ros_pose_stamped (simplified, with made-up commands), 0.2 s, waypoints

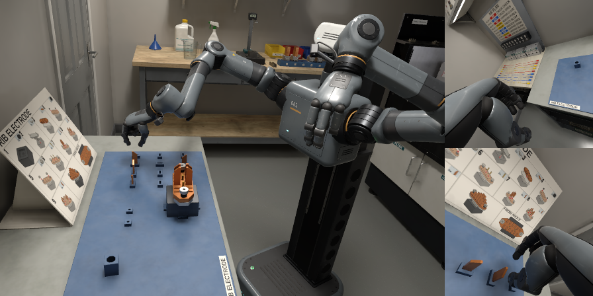R 674 -260 111, 0 -17 -99, 78 -61 10, 12, tips 17 27 123, 25 66 125, 6 44 75, -13 40 67. L 473 354 375, -1 0 -100, -88 -47 1, 35, tips 17 -21 124, 26 -72 125, 6 -72 124, -13 -40 67. Base. Camera 991 779 650, -49 -74 -45, -85 51 9
right_pose: {position: {x: 0.6738, y: -0.2603, z: 0.1115}, orientation: {x: 0.897, y: 0.433, z: -0.040, w: 0.076}}
right_gripper: {position: 0.0119}
right_thumb: {thumb_x: 0.0168, thumb_y: 0.0266, thumb_z: 0.1232}
right_index: {index_x: 0.0252, index_y: 0.0662, index_z: 0.1251}
right_middle: {middle_x: 0.0056, middle_y: 0.0437, middle_z: 0.0746}
right_ring: {ring_x: -0.0131, ring_y: 0.0400, ring_z: 0.0667}
left_pose: {position: {x: 0.4731, y: 0.3544, z: 0.3753}, orientation: {x: 0.857, y: -0.515, z: -0.005, w: 0.000}}
left_gripper: {position: 0.0346}
left_thumb: {thumb_x: 0.0170, thumb_y: -0.0209, thumb_z: 0.1235}
left_index: {index_x: 0.0258, index_y: -0.0720, index_z: 0.1247}
left_middle: {middle_x: 0.0056, middle_y: -0.0720, middle_z: 0.1243}
left_ring: {ring_x: -0.0131, ring_y: -0.0405, ring_z: 0.0666}
base: {forward: 0.0000, left: 0.0000, turn_left: 0.000}

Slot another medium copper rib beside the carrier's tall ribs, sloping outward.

right_pose: {position: {x: 0.6758, y: -0.2678, z: 0.0823}, orientation: {x: 0.897, y: 0.433, z: -0.038, w: 0.082}}
right_gripper: {position: 0.0121}
right_thumb: {thumb_x: 0.0160, thumb_y: 0.0270, thumb_z: 0.1232}
right_index: {index_x: 0.0251, index_y: 0.0657, index_z: 0.1251}
right_middle: {middle_x: 0.0056, middle_y: 0.0437, middle_z: 0.0747}
right_ring: {ring_x: -0.0133, ring_y: 0.0400, ring_z: 0.0659}
left_pose: {position: {x: 0.4737, y: 0.3549, z: 0.3751}, orientation: {x: 0.857, y: -0.515, z: -0.005, w: 0.000}}
left_gripper: {position: 0.0348}
left_thumb: {thumb_x: 0.0166, thumb_y: -0.0207, thumb_z: 0.1235}
left_index: {index_x: 0.0262, index_y: -0.0720, index_z: 0.1248}
left_middle: {middle_x: 0.0056, middle_y: -0.0724, middle_z: 0.1243}
left_ring: {ring_x: -0.0133, ring_y: -0.0404, ring_z: 0.0667}
base: {forward: -0.0002, left: 0.0000, turn_left: 0.000}
